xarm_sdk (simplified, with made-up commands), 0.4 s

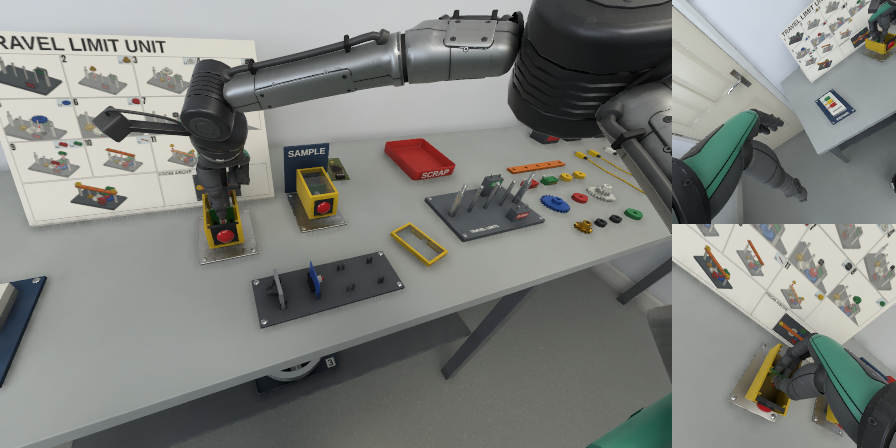R 611 -11 62, -13 3 -99, 99 -1 -13, 1, tips 15 38 124, 24 54 125, 7 54 125, -10 42 56, -22 42 51. L 287 443 316, 0 0 -100, -100 0 0, 96, tips 15 12 123, 21 -106 124, 4 -106 125, -13 -107 122, -28 -104 102. Base. Head -21 28. Camera 197 -33 389, 67 -32 -67, -35 -93 9
right.set_servo_cartesian([610.9, -10.5, 62.2, -172.4, -1.5, 89.3])
right.set_gripper_position(8)
right.move_thumb(15.3, 38.1, 124.4)
right.move_index(23.7, 53.9, 125.5)
right.move_middle(6.8, 54.1, 125.1)
right.move_ring(-10.0, 42.4, 56.0)
right.move_little(-21.9, 41.8, 50.8)
left.set_servo_cartesian([286.9, 443.3, 316.1, 179.9, 0.1, -90.0])
left.set_gripper_position(850)
left.move_thumb(15.0, 12.0, 123.1)
left.move_index(21.1, -105.7, 124.2)
left.move_middle(4.0, -106.2, 125.3)
left.move_ring(-12.6, -106.9, 121.5)
left.move_little(-28.2, -104.4, 102.2)
base.move(0.0, 0.0, 0.0)
head.move(-21.2, 28.4)

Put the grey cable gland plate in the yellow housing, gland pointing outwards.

right.set_servo_cartesian([593.7, -17.1, 101.3, -173.3, -2.2, 98.9])
right.set_gripper_position(201)
right.move_thumb(15.3, 26.8, 124.4)
right.move_index(23.7, 67.3, 125.5)
right.move_middle(6.8, 67.5, 125.2)
right.move_ring(-10.0, 41.4, 60.0)
right.move_little(-21.9, 40.8, 53.8)
left.set_servo_cartesian([286.6, 443.2, 316.3, 180.0, 0.1, -90.0])
base.move(0.0, 0.1, 0.0)
head.move(-21.1, 28.4)
